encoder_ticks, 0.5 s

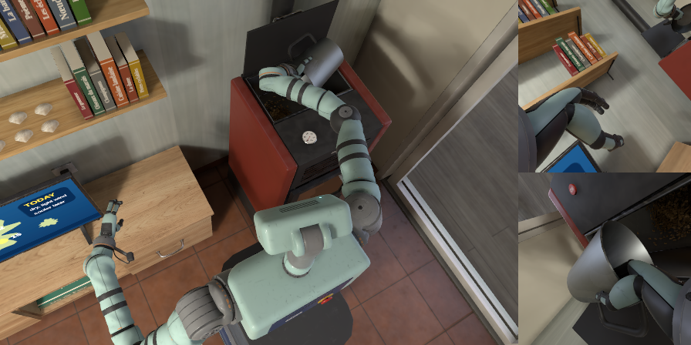R joints 82 48 -84 59 68 -116 -36, 629 -460 682, 28 -92 28, 8 -27 -96, 0, tips 13 36 102, 21 46 105, 6 46 103. L joints -4 40 7 103 108 -38 -39, 469 339 507, 55 -41 -73, -70 26 -67, 50, tips 12 -8 104, 20 -71 105, 5 -70 105. Torso joints 315. Camera -91 245 1810, 33 -27 -90, -48 -87 8
2980,2593,1097,2719,2823,725,1638,0,13,36,102,21,46,105,6,46,103,2002,2505,2132,3224,3276,1614,1601,50,12,-8,104,20,-71,105,5,-70,105,315

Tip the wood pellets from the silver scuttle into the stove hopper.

3032,2680,1213,2809,3164,658,1597,0,17,67,80,18,34,99,4,30,94,2001,2506,2133,3225,3276,1615,1602,49,12,-9,104,20,-71,105,5,-71,105,314
